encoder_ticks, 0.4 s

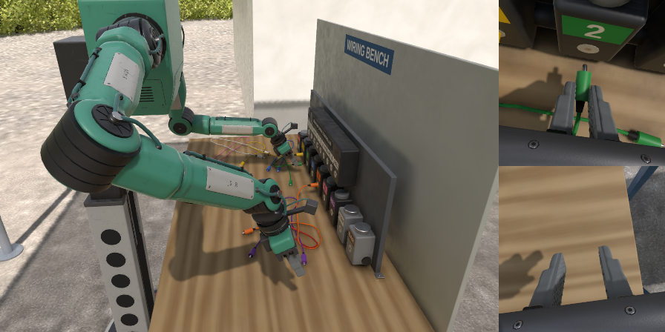R joints 13 81 -56 117 33 -42 59, 429 -453 178, 42 -1 -91, 0 -100 1, 35. L joints 0 18 -6 89 14 -53 7, 578 345 58, 57 1 -82, 1 -100 0, 14. Torso joints 905. Base. Camera 280 -1105 755, 6 90 -44, 100 -7 -2
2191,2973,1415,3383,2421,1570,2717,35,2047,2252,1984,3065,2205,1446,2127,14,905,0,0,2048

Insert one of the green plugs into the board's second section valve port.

2191,2972,1415,3383,2422,1570,2716,35,2066,2255,1979,3050,2213,1443,2120,0,905,0,0,2048
